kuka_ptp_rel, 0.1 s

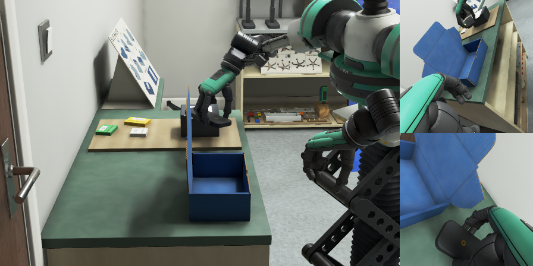R joints 53 57 -47 135 45 -85 52, 441 -144 134, 0 0 -100, 98 18 0, 48, tips 15 16 124, 24 79 125, 7 80 125, -10 42 56, -22 41 51. L joints 41 98 -38 100 140 -69 -78, 411 385 170, 5 -13 -99, -31 94 -14, 44, tips 14 -17 124, 24 -77 125, 6 -76 125, -10 -40 66, -22 -39 60. Torso joints 232. Base. Camera 1027 1343 682, -32 -88 -35, -94 34 -1

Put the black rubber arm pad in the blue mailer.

R: PTP_REL {A1 2.32, A2 -6.90, A3 -3.09, A4 -3.46, A5 -3.77, A6 -4.42, A7 3.81}
R: GRIP(33.4)
L: PTP_REL {A1 0.07, A2 0.29, A3 -0.09, A4 0.22, A5 0.22, A6 0.11, A7 -0.07}
L: GRIP(44.1)
